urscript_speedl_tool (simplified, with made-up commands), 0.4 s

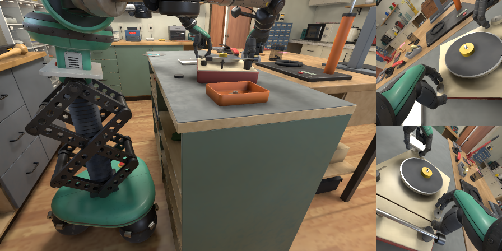R 247 126 790, -1 100 -1, 9 1 100, 35, tips 14 21 124, 24 72 125, 6 72 125, -10 40 66, -22 40 58. L 71 125 987, 0 100 0, -93 0 -38, 35, tips 15 -21 124, 23 -72 125, 6 -72 126, -10 -41 65, -21 -39 59. Base. Camera 1057, 1 47 88, 100 -1 0

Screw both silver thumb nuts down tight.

right: speedl(in_tool([0.002, 0.001, -0.002, -0.02, 0.01, -0.66]), a=5)
right: rq_move(162)
right: set_thumb([0.000, 0.000, 0.000])
right: set_index([0.000, 0.000, 0.000])
right: set_middle([0.000, 0.000, 0.000])
right: set_ring([0.000, 0.000, 0.000])
right: set_little([0.002, -0.003, 0.004])
left: speedl(in_tool([0.001, -0.002, -0.003, 0.00, 0.01, -0.64]), a=5)
left: rq_move(160)
left: set_thumb([0.000, 0.000, 0.000])
left: set_index([0.000, 0.000, 0.000])
left: set_middle([0.000, 0.000, 0.000])
left: set_ring([0.000, 0.000, 0.004])
left: set_little([0.000, 0.000, 0.000])
set_base([0.000, 0.000, 0.000])
